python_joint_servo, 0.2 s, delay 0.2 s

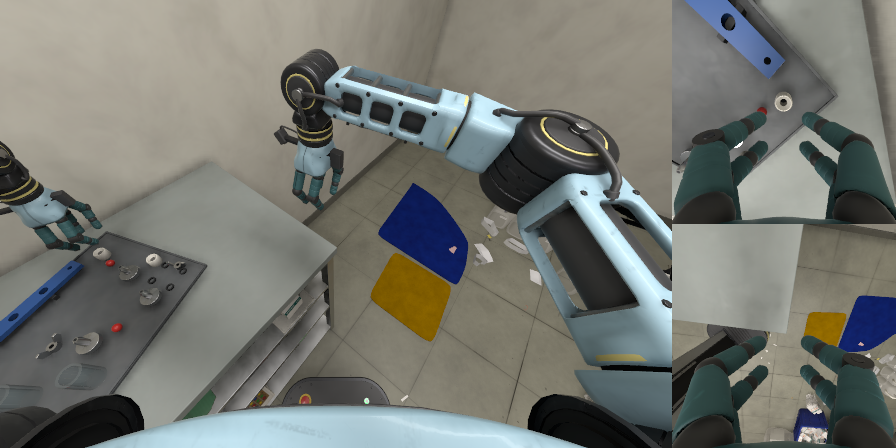R joints 97 5 -87 72 -85 95 -82, 490 38 194, 0 0 -100, 86 -51 0, 35, tips 19 -26 131, 19 26 131, -19 26 131, -19 -26 131. L joints 102 76 -112 63 -83 82 10, 448 601 96, 0 0 -100, 91 42 0, 36, tips 19 26 131, 19 -26 131, -19 -26 131, -19 26 131. Torso joints 708. Base. Head 0 52. Camera 129 3 551, 61 0 -79, 0 -100 0
right.servo_j([1.696, 0.094, -1.517, 1.261, -1.476, 1.663, -1.431])
right.gripper.move(0.035)
right.move_thumb(0.019, -0.026, 0.131)
right.move_index(0.019, 0.026, 0.131)
right.move_middle(-0.019, 0.026, 0.131)
right.move_ring(-0.019, -0.026, 0.131)
left.servo_j([1.787, 1.333, -1.953, 1.095, -1.447, 1.439, 0.178])
left.gripper.move(0.036)
left.move_thumb(0.019, 0.026, 0.131)
left.move_index(0.019, -0.026, 0.131)
left.move_middle(-0.019, -0.026, 0.131)
left.move_ring(-0.019, 0.026, 0.131)
torso.move(0.708)
base.move(0.000, 0.000, 0.000)
head.move(-0.001, 0.908)

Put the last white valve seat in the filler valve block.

right.servo_j([1.696, 0.093, -1.517, 1.259, -1.476, 1.663, -1.432])
right.gripper.move(0.036)
right.move_index(0.019, 0.025, 0.131)
right.move_middle(-0.019, 0.027, 0.131)
right.move_ring(-0.019, -0.027, 0.131)
left.servo_j([1.738, 1.325, -1.963, 1.095, -1.428, 1.384, 0.182])
